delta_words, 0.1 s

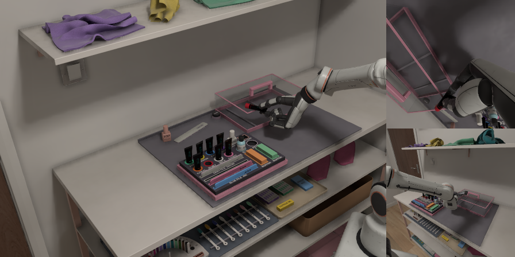R 235 824 1459, -85 17 49, 14 99 -8, 0, tips 22 54 176, 23 77 178, 9 62 103, -14 57 91, -30 55 82. Base. Camera 931, -2 52 85, 100 5 0

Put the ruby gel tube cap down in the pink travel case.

R up 1 open 1t501515495i502486495m500500495r500500496l501501496 B500500500
